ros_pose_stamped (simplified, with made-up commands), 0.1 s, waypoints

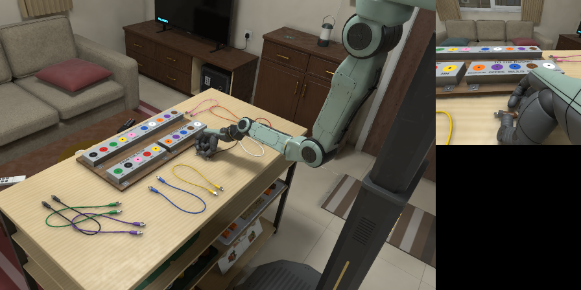R 614 26 5, 20 52 -83, 95 -32 3, 6, tips 23 39 128, 24 75 131, 8 53 89, -14 48 79. Base. Camera -179 964 931, 49 -65 -58, -76 -64 9
pose: {position: {x: 0.6138, y: 0.0256, z: 0.0047}, orientation: {x: -0.773, y: -0.563, z: -0.244, w: 0.159}}
gripper: {position: 0.0061}
thumb: {thumb_x: 0.0232, thumb_y: 0.0387, thumb_z: 0.1280}
index: {index_x: 0.0237, index_y: 0.0753, index_z: 0.1306}
middle: {middle_x: 0.0082, middle_y: 0.0525, middle_z: 0.0891}
ring: {ring_x: -0.0138, ring_y: 0.0483, ring_z: 0.0793}
base: {forward: 0.0000, left: 0.0000, turn_left: 0.000}

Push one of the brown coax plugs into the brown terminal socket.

pose: {position: {x: 0.6117, y: 0.0278, z: -0.0074}, orientation: {x: -0.773, y: -0.563, z: -0.244, w: 0.159}}
gripper: {position: 0.0071}
thumb: {thumb_x: 0.0222, thumb_y: 0.0385, thumb_z: 0.1287}
index: {index_x: 0.0232, index_y: 0.0752, index_z: 0.1305}
middle: {middle_x: 0.0082, middle_y: 0.0526, middle_z: 0.0893}
ring: {ring_x: -0.0137, ring_y: 0.0483, ring_z: 0.0794}
base: {forward: -0.0003, left: 0.0000, turn_left: -0.001}
